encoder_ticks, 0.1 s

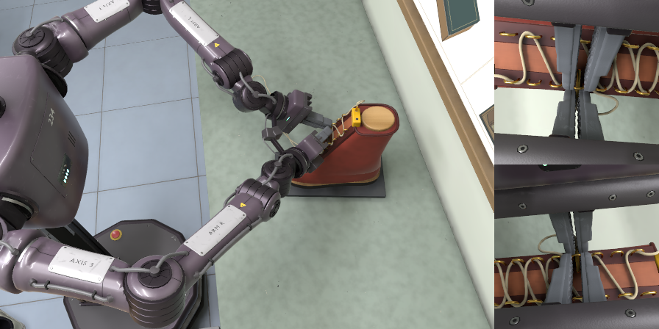R joints 87 19 -111 74 4 -5 28, 699 114 195, 61 73 -31, 49 -4 87, 9. L joints 92 43 -105 96 -25 -40 28, 705 144 195, 87 -9 -49, -49 4 -87, 3. Torso joints 714. Base. Camera 565 -500 1103, -5 51 -86, 100 -3 -8
3034,2261,787,2889,2094,1992,2367,9,3092,2540,849,3145,1766,1591,2367,3,714,0,0,2048

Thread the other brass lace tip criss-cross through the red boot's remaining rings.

3034,2261,787,2888,2093,1992,2367,4,3092,2540,849,3145,1766,1591,2366,0,714,0,0,2048
